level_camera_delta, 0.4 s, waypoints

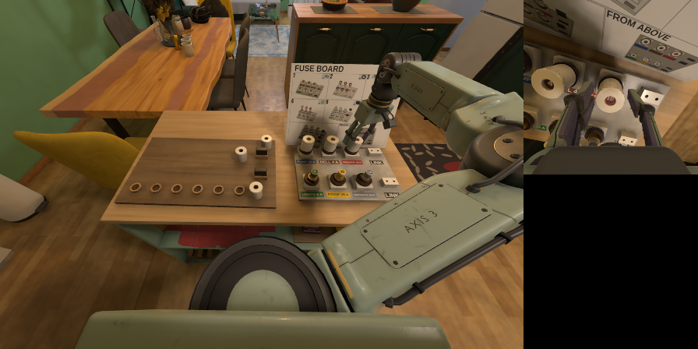R 349 447 489, 0 100 0, 96 0 27, 56. Base. Head 1 53. Camera 538, 0 80 60, 100 0 0

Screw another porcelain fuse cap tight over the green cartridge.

R472431499500486500500 B500500500
